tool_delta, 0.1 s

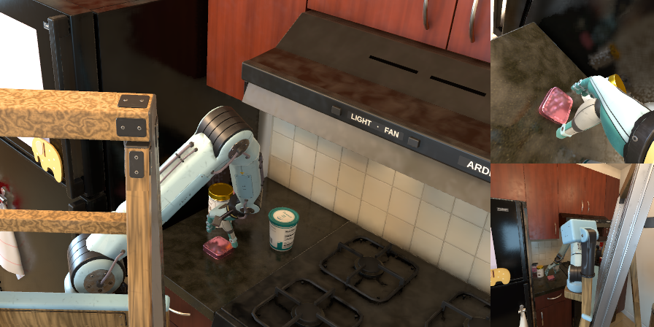R -11 1161 1545, 10 99 11, -71 -1 70, 91, tips 15 -6 125, 21 100 126, 4 100 126, -13 101 122, -28 100 105. Camera 2127, 3 50 86, 100 -5 0

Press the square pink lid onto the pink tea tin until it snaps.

R504507506500500498499t500500500i500500500m500500500r500500500l500500500
